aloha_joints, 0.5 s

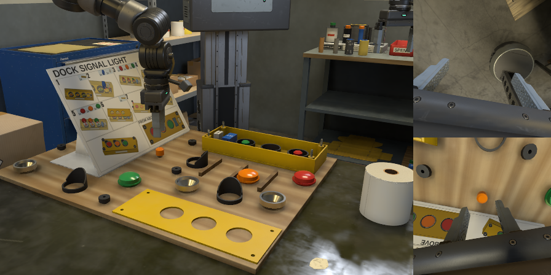R joints 83 47 -111 114 -68 -14 81, 429 -320 95, 0 0 -100, 96 -30 0, 46. L joints -18 120 3 136 -58 8 144, 321 462 284, 0 0 -100, 0 -100 0, 110. Torso joints 830. Base. Camera 1487 -401 458, -92 19 -34, 20 98 0
[-0.313, 2.093, 0.054, 2.375, -1.012, 0.141, 2.513, 1.00, 1.453, 0.824, -1.936, 1.981, -1.181, -0.252, 1.422, 0.42, 0.830, 0.000, 0.000, 0.000]

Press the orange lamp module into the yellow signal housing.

[-0.312, 2.093, 0.053, 2.375, -1.012, 0.140, 2.513, 1.00, 1.353, 0.805, -1.948, 1.888, -1.100, -0.307, 1.337, 0.42, 0.830, 0.000, 0.000, 0.000]
